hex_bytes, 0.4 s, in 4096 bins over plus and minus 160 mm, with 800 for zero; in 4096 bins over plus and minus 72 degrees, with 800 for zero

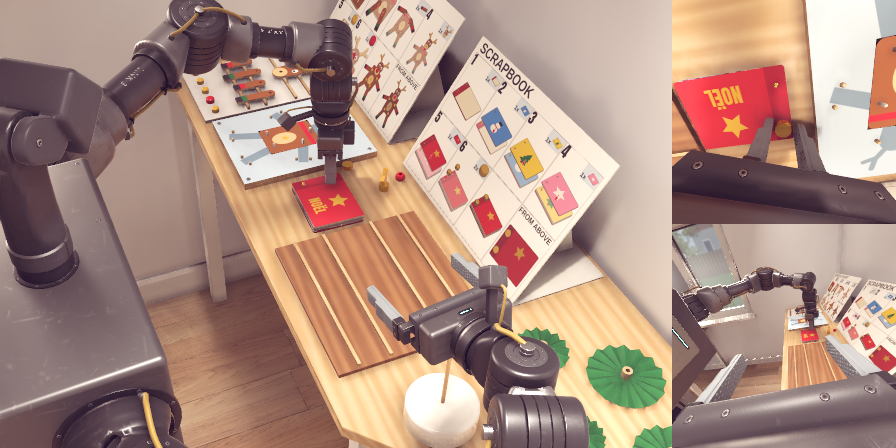R 108 758 721, -44 19 88, 89 -3 45, 110. L -1 1046 1287, 0 100 0, 2 0 100, 30. Camera 1078, 1 68 74, 100 -1 0

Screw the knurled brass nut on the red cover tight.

8008008008008008000008037FE8007FF8027F3D58
